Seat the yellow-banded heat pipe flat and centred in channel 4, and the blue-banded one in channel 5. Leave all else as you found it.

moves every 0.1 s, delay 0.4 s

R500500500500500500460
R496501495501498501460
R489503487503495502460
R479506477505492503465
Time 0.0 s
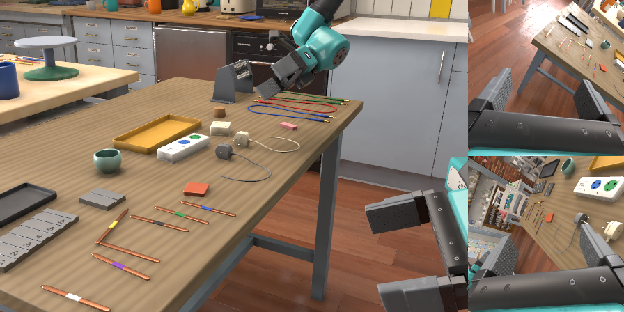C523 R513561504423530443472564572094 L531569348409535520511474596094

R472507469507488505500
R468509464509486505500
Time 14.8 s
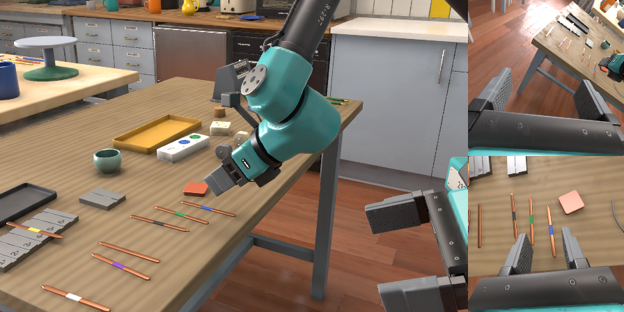C523 R489586429433567533544500590046 L531569348409535520511474596094

R498514500500500500468
R496527501
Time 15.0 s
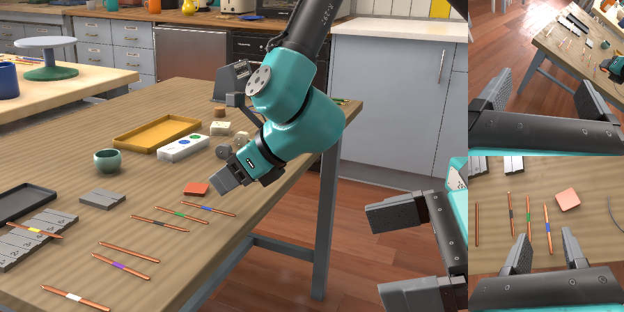C523 R490586429434567534545500589046 L531569348409535520511474596094

R496527501500499500500
R498519501
R500511500
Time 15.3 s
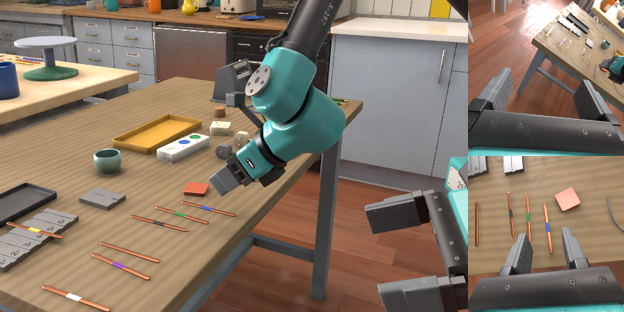C523 R490586429434567534545500589046 L531569348409535520511474596094

hold
hold
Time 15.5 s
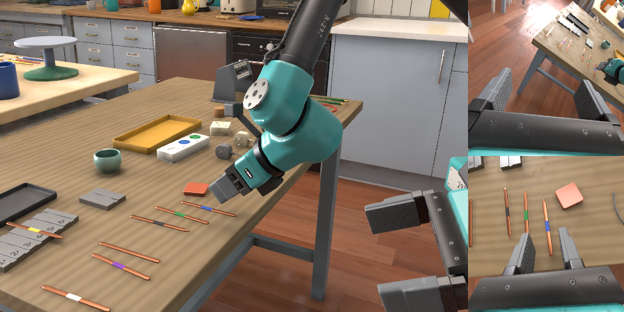C523 R489592429434567534545500589034 L531569348409535520511474596094

R500500500
hold
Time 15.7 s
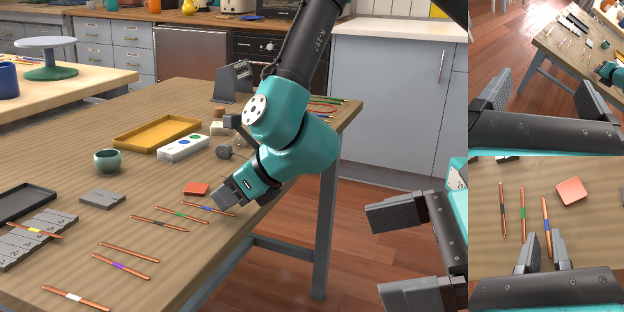C523 R488597429434567533544500590016 L531569348409535520511474596094

R500502501
R500504501
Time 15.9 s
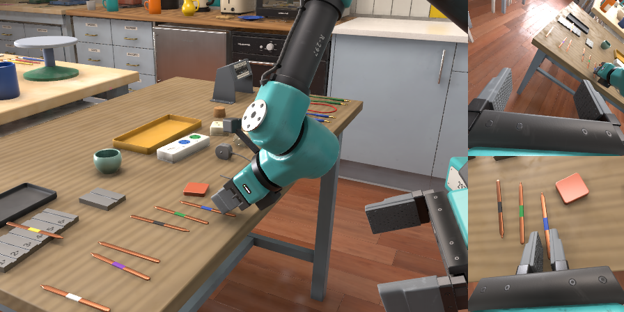C523 R489597429434567533544500590014 L531569348409535520511474596094

R501504500
R501504500
R500503500
R500503500
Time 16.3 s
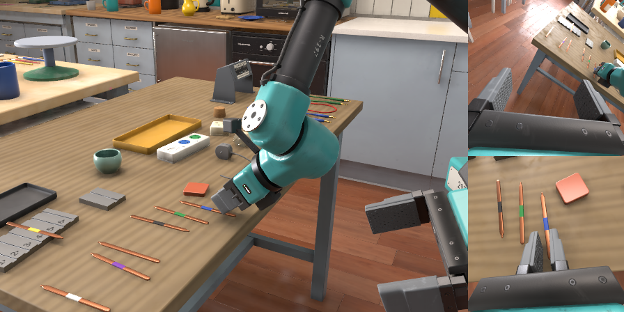C523 R489598429434567533544500590014 L531569348409535520511474596094

hold
R500501500499500500486
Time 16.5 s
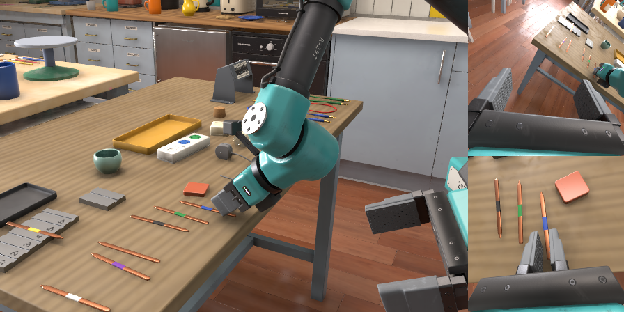C523 R489599429434567533544500590014 L531569348409535520511474596094

hold
hold
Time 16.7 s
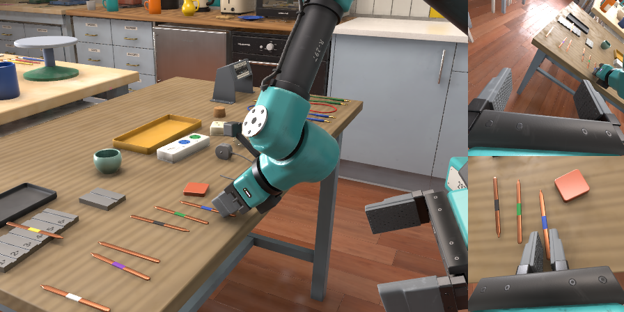C523 R489599429434567533544500590014 L531569348409535520511474596094

R499501499500500500500
hold
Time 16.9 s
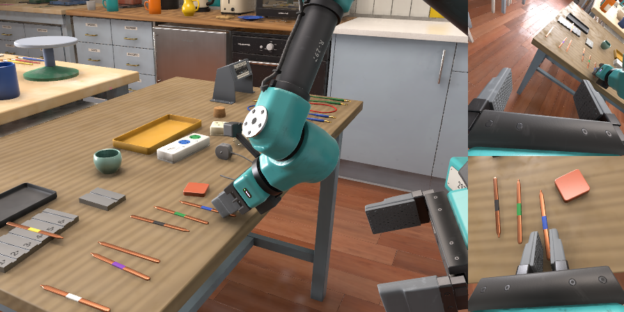C523 R489599429433567533544500590014 L531569348409535520511474596094

R500501500
hold
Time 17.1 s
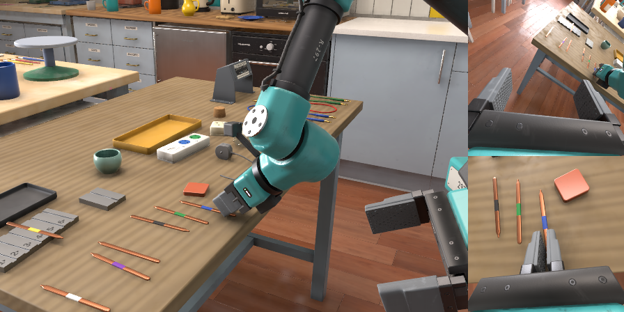C523 R489599430433567533544500590007 L531569348409535520511474596094

hold
R498490500
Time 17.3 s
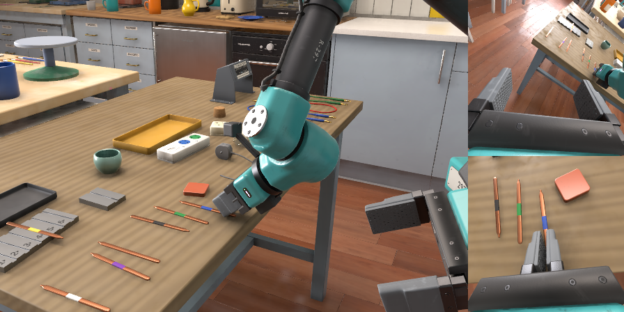C523 R489599429433567533545500590006 L531569348409535520511474596094

R493480499
R478476494499499500500
R462479490
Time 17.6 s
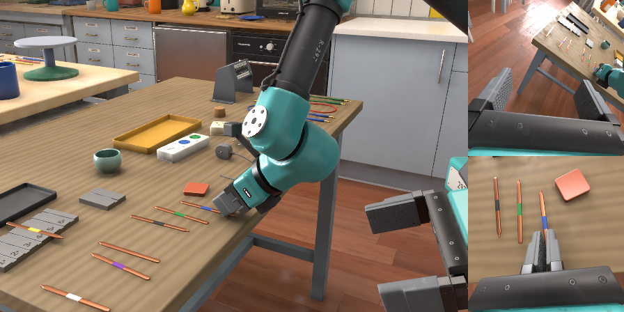C523 R489599429433567533544500590007 L531568348409535520511474596094

R452488489499498501500
R448496488498498501500
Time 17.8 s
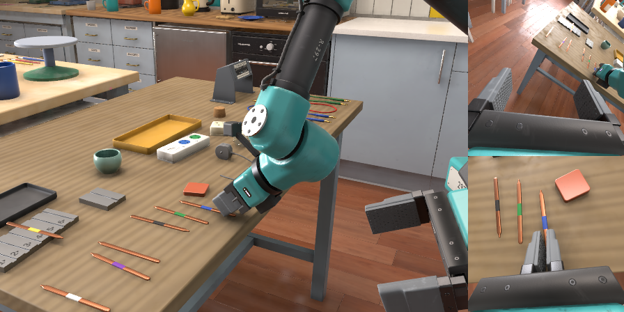C523 R488598429433567533545500590007 L531569348409535520511474596094

R447500487498498501500
R446500487498498502500
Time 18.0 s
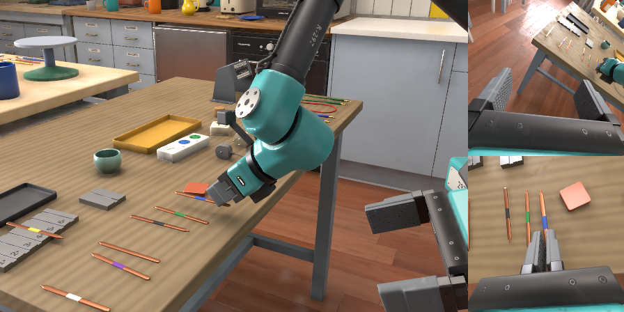C523 R484593428433567532544501590007 L531568348409535520511474596094

R447500487498497502500
R447500487
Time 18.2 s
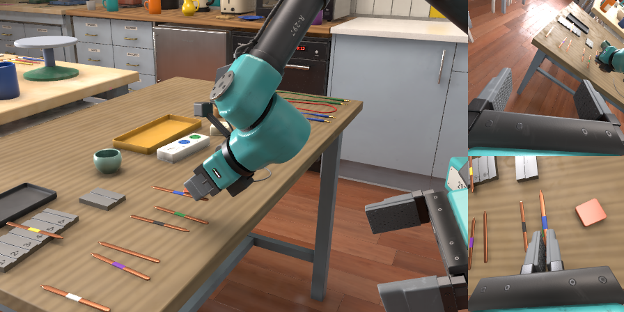C523 R474590426433567531543501590007 L531568348409535520511474596094

R447500487499498501500
R447501487498498502500
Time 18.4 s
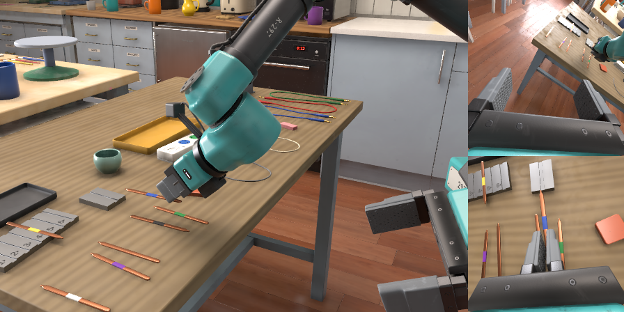C523 R462589423433568530542502591007 L531568348409535520511474596094

R453504489498498502500
R461508490499498501500
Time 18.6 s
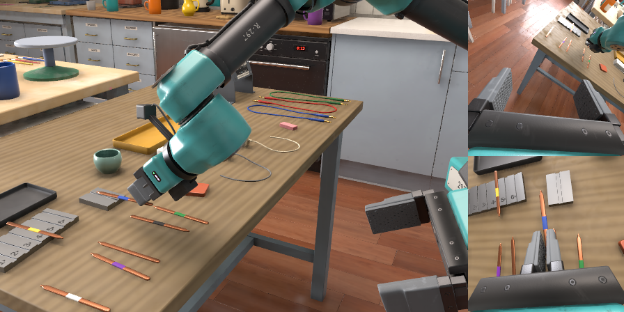C523 R451589420431567528541504591007 L531568348409535520511474596094

R475511494
R488512497
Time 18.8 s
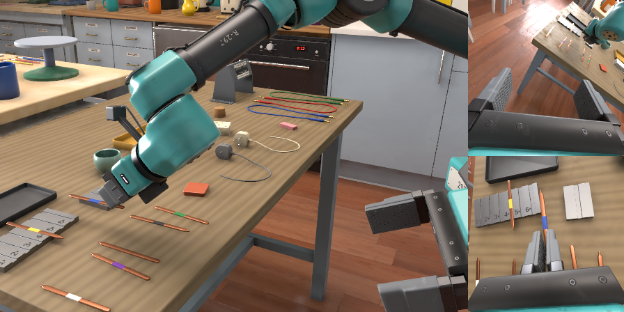C523 R439589417431567527540504592007 L531569348409535520511474596094

R496507499
hold
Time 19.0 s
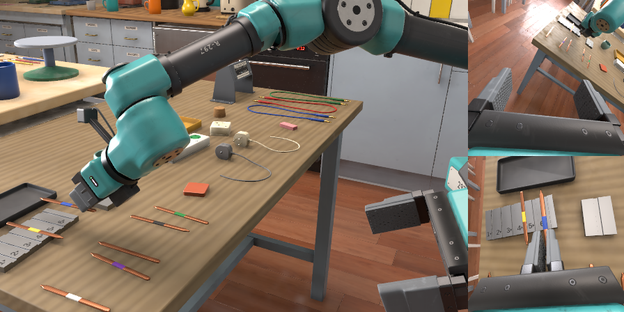C523 R429590415430567525539506592007 L531569348409535520511474596094

R500500500
hold
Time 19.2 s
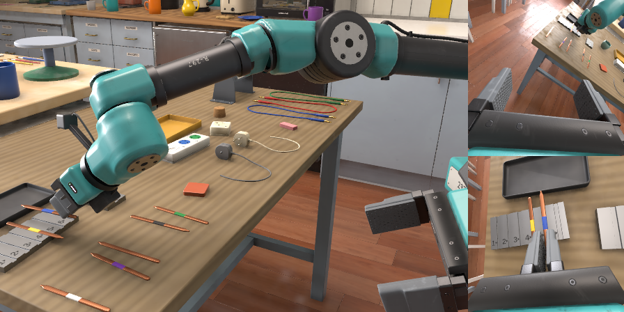C523 R423592413430568524538506592007 L531569348409535520511474596094

R500501500
R499503500
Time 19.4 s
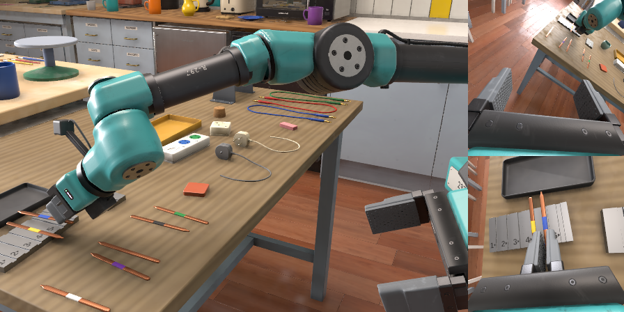C523 R422594413430567524538507592007 L531569348409535520511474596094

R499504500500499500500
R499505500
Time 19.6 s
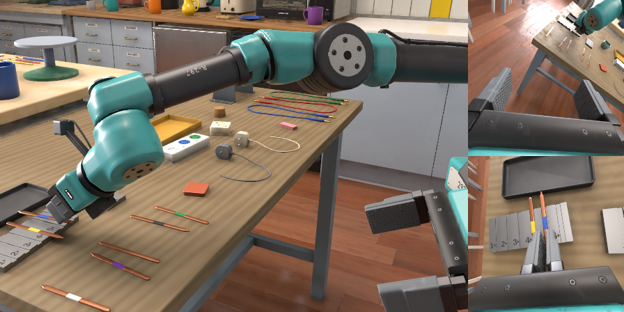C523 R422594413430567524538507592007 L531569348409535520511474596094

R499504501500499501500
R500506500
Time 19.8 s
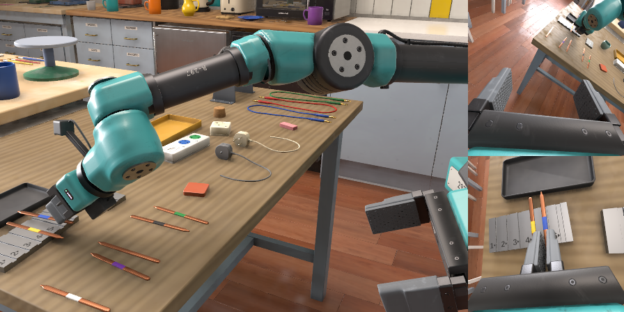C523 R422594413430567524538507592007 L531569348409535520511474596094

R500504500
R500504500
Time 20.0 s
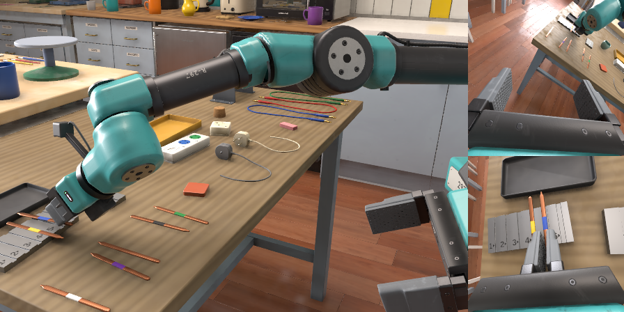C523 R422595413430567524537507593007 L531569348409535520511474596094

R500503501
hold
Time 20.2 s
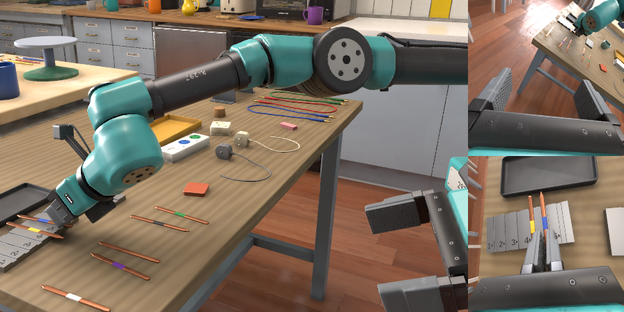C523 R422596413429567523537507593007 L531569348409535520511474596094

hold
R500500500500500499510
